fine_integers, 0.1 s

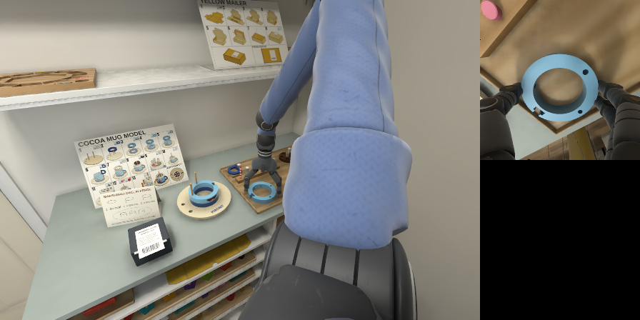R 387 -782 33, -3 8 -100, -95 -31 1, 123, tips 0 -75 178, 15 71 179, -15 72 179. Base. Head -60 32. Camera 99 -87 663, 43 -73 -53, -86 -51 0
38657,-78236,3279,-25036,18166,1126,12344,0,-7455,17814,1517,7098,17900,-1517,7181,17850,0,0,0,-10399,5530

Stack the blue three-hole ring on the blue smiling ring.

38633,-78281,5036,-25058,18177,1140,10821,0,-4184,17860,1517,4627,17947,-1517,4539,17943,-4,-4,0,-10395,5530
